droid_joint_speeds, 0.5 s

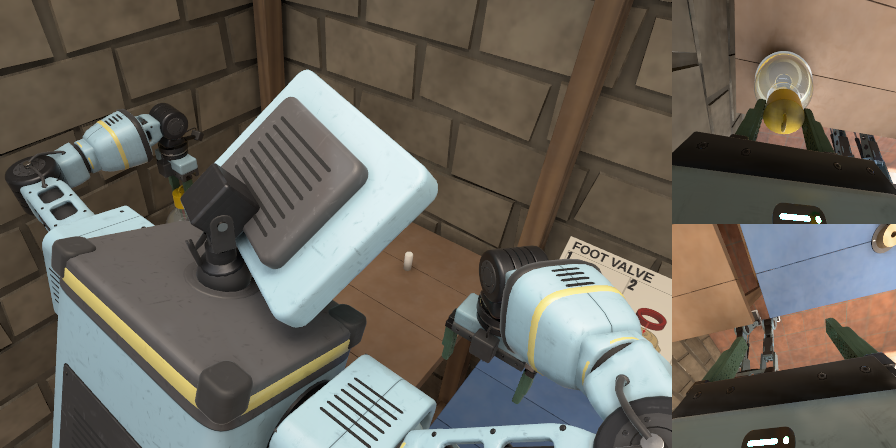R joints 10 129 26 133 127 -73 50, 321 -289 307, 0 0 -100, 0 -100 0, 110. L joints 100 91 -74 98 91 -96 6, 378 576 204, 0 0 -100, -3 -100 0, 50. Torso joints 459. Base. Camera -197 -418 969, 60 50 -62, 65 -76 2

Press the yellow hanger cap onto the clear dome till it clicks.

[-0.01, 0.01, 0.01, 0.00, 0.00, 0.00, 0.00, 0.00, -0.09, 0.00, -0.06, 0.00, -0.02, 0.16, 0.00, 0.63, 0.000, 0.000, 0.000, 0.000]
